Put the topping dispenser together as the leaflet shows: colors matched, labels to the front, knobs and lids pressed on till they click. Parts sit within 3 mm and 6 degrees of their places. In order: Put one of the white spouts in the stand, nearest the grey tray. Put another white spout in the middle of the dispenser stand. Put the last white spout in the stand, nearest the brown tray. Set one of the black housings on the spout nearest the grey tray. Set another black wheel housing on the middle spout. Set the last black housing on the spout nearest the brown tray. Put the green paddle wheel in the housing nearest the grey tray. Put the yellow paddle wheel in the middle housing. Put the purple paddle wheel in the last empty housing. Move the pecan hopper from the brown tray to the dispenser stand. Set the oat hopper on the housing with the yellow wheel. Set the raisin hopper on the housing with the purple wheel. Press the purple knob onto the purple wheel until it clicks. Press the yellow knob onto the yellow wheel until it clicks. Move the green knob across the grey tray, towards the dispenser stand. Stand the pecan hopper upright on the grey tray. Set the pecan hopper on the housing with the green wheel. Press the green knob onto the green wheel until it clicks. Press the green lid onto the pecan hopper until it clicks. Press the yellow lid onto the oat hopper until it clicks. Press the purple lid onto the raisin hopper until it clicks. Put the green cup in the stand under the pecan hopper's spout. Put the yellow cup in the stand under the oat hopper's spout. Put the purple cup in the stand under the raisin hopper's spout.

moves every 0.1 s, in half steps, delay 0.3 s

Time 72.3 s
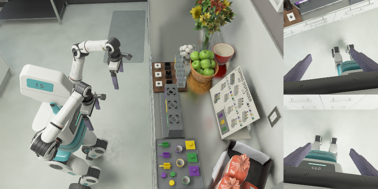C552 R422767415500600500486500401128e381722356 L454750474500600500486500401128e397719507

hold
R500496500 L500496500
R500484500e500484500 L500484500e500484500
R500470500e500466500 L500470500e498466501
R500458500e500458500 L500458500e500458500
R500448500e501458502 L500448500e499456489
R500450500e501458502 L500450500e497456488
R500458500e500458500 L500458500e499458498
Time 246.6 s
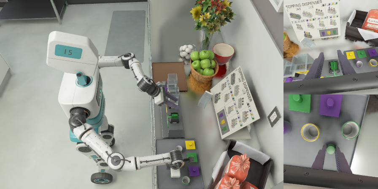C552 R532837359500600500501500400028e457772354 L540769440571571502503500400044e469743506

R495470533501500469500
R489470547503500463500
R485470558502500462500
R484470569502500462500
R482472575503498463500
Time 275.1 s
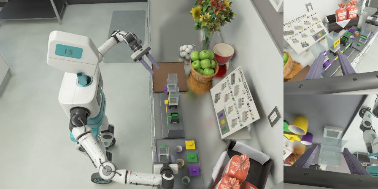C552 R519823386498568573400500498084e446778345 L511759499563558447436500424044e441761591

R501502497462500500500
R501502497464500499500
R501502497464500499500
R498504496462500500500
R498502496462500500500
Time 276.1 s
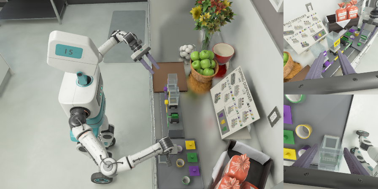C552 R519825384500599511400500498084e451768348 L511759498563557447436500424044e441761591

R499502498464500499500
R500502496464500499500
R500502496462500500500
R499504498462500500500e533482538
R499504498465500501500e530476537
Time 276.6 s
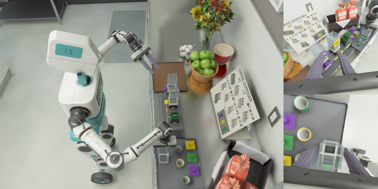C552 R519825383501597476400500498084e458766355 L511759499563558447436500424044e441761591

R501500497469500499500e523478536
R501500497478500499500e517480527
R499502498485500500500
hold
R500500500
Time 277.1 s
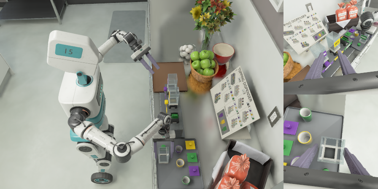C552 R519826382501585448400500498084e465761365 L511759499563558447436500424044e441761591

hold
hold
R500500500500500500470
hold
hold
hold
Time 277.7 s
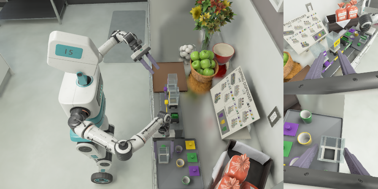C552 R519826382501584445400500498084e466761366 L511759499563557447436500424044e441761591

hold
hold
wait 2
R501486502500496500500e497476499
R502470504500492500500e498460501
R506458513500480500500e493446499
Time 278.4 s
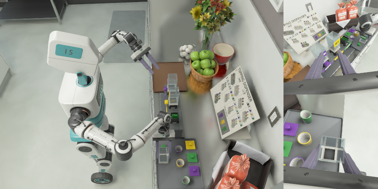C552 R519826382501584445400500498058e466761366 L511759499563558447436500424044e441761591

R511454524500468500500e493454499
R514450531500462500500e493466499
R515446537500462500500e493470499
R516444543500462500500e495470504
R518442549500462500500e497470508
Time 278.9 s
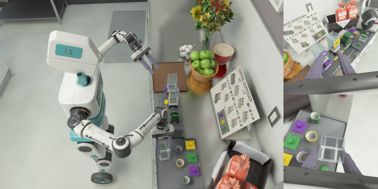C552 R522815386513584447403500476058e464749365 L511759499563558447436500424044e441761591

R520442552500462500500e498472510
R521442554500462500500e500474513
R519444555500462500500e500476513
R520444557500462500500e498472514
R521448559500462500500
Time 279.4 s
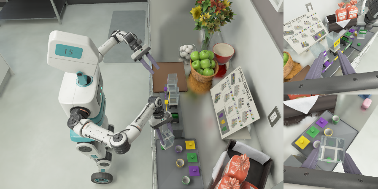C552 R527799400531584455418500443058e464742368 L511759499563558447436500424044e441761591

R522450561500462500500
R522458562500462500500
R524464562500462500500
R524474562502462499500
R524484562502462499500
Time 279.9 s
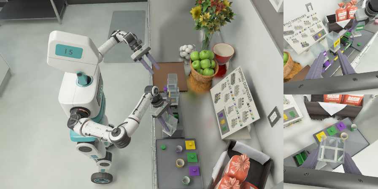C552 R532785416545584469444500417058e464736372 L511759499563558447436500424044e441761591

R524496562500462500500
R523504560500462500500
R520510552499462498500
R516510543501462497500
R509512529502470499500
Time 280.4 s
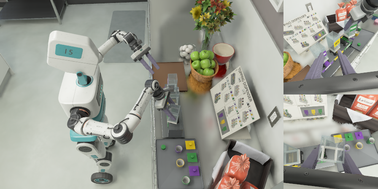C552 R539782433553584488478500402058e467737377 L511759499563558447436500424044e441761591

R504510514500480500500
R503508505500490500500
R501502502
hold
hold
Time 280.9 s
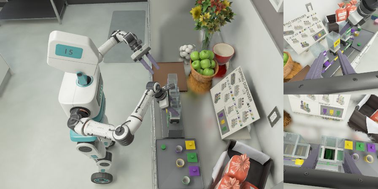C552 R542785440555584501502500400058e467740375 L511759498563558447436500424044e441761591

R500500500500500500500
R500502500
R500506500
R499510498
R499512498
R500512500
R500508500
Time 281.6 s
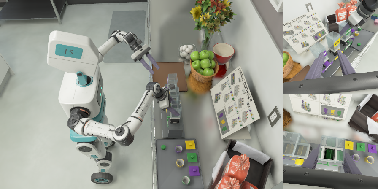C552 R542786440555584501502500400058e467741375 L511759499563558447436500424044e441761591

hold
R500500500
hold
hold
R500500500501498502526
hold
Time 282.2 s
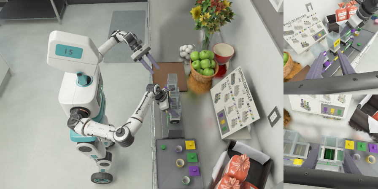C552 R542788440555584501502500400058e468742375 L511759499563558447436500424044e441761591

R500500500500500500500
hold
hold
hold
hold
hold
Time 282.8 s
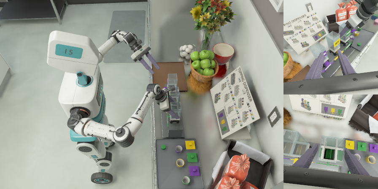C552 R542788440554584501503500400084e468742375 L511759499563558447436500424044e441761591

R483500501499500503500
R462502500500500504500
R442514498501500511500
R428532496500502520500
R431546488498502523500e495508485
R442552479498500525500e493512479
R457558460500500524500e487520467
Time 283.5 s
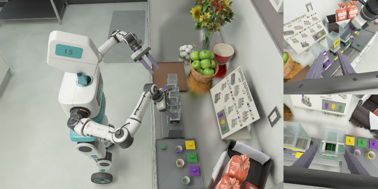C552 R532790440549587502502500400084e466742372 L510759498563557447435500424044e441761591

R473562442500500524500
R486564427499500522500
R493564419499500522500
R500562419499500522500
R502556420499502522500
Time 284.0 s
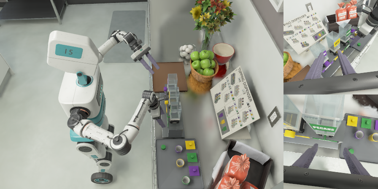C552 R520806430529596501502500400084e463749363 L511759499563557447436500424044e441761591

R506550427498502523500
R506542438499500522500
R504528456499500518500e504504505
R502516475499500512500e505500506
R500504491
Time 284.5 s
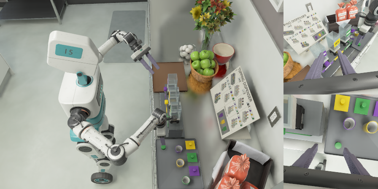C552 R520821408507600500501500400084e460757357 L511759498563557447436500424044e441761591

R499502498
hold
hold
hold
hold
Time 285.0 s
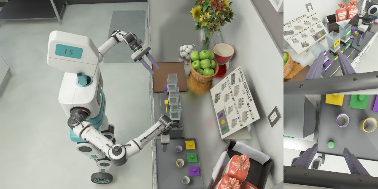C552 R520825403500600500501500400084e460757358 L511759499563558447436500424044e441761591

R503500501
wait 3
R499510498500500500460
R499524498500500500460
R499542498500500500460
R499554498500502500463
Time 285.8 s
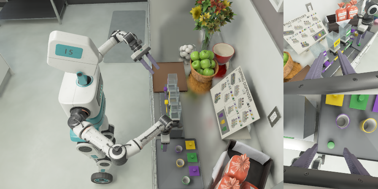C552 R521825404500600500501500400084e460757358 L511759499563558447436500424044e441761591

R497548499
R500532500500500500500
R500514500
hold
hold
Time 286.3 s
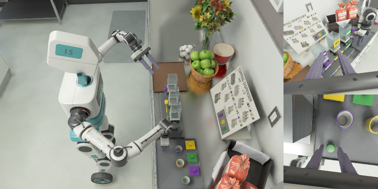C552 R520836403500600500501500400044e461762358 L511759499563558447436500424044e441761591

hold
hold
R500500500500500500460
hold
hold
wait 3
